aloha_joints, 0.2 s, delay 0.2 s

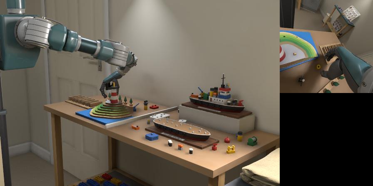R joints 72 19 -85 59 113 -80 -93, 555 0 871, 0 -1 -100, -60 80 -1, 41, tips 15 19 124, 24 74 125, 6 75 125, -10 40 66, -21 39 59. Torso joints 727. Base. Camera -616 -1377 1279, 70 69 -21, 70 -71 0
[1.259, 0.336, -1.490, 1.023, 1.975, -1.404, -1.623, 0.43, 0.015, 0.019, 0.124, 0.024, 0.074, 0.125, 0.006, 0.075, 0.125, -0.010, 0.040, 0.066, -0.021, 0.039, 0.059, 0.727, 0.000, 0.000, 0.000]

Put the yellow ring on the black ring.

[1.235, 0.263, -1.497, 0.898, 1.955, -1.456, -1.758, 0.43, 0.015, 0.019, 0.124, 0.024, 0.074, 0.125, 0.006, 0.074, 0.125, -0.010, 0.040, 0.066, -0.021, 0.039, 0.059, 0.727, 0.000, 0.000, 0.000]
